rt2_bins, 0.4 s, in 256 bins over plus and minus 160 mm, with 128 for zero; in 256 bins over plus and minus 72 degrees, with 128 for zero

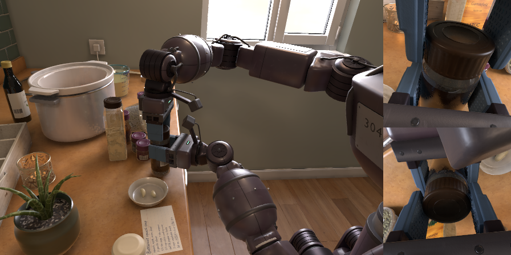R 687 -180 137, 0 0 -100, 31 95 0, 51. L 690 -182 86, 92 -39 -3, -39 -92 0, 52. Camera 673 437 484, -10 -87 -48, -99 10 4

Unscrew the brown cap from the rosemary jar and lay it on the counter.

0 128 128 129 129 128 209 144 128 127 128 128 128 116 138
